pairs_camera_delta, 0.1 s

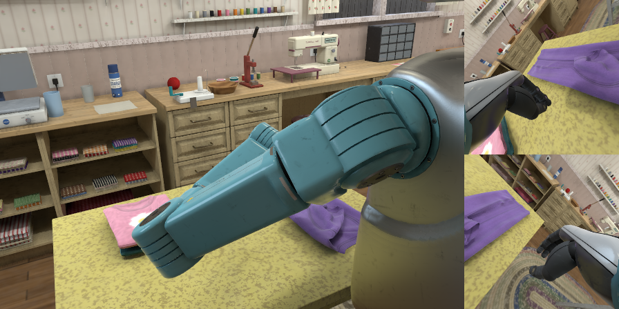R 409 -5 1028, 5 92 38, -47 -31 82, 31, tips 15 23 124, 21 70 125, 4 70 126. L 91 119 903, 4 92 39, 2 38 -92, 0, tips 12 -46 121, 23 -48 125, 3 -52 126. Base. Camera 547, -5 -92 -38

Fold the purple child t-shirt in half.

R: position x=-3 y=-1 z=+2 grip=-3 thumb thumb_x=+0 thumb_y=+2 thumb_z=+0 index index_x=+0 index_y=-1 index_z=+0 middle middle_x=+0 middle_y=-3 middle_z=+0 | L: position x=+0 y=-2 z=+2 thumb thumb_x=+0 thumb_y=+1 thumb_z=+1 index index_x=+2 index_y=-2 index_z=+1 middle middle_x=+1 middle_y=+1 middle_z=-1 | base forward=+0 left=+0 turn_left=+0.0
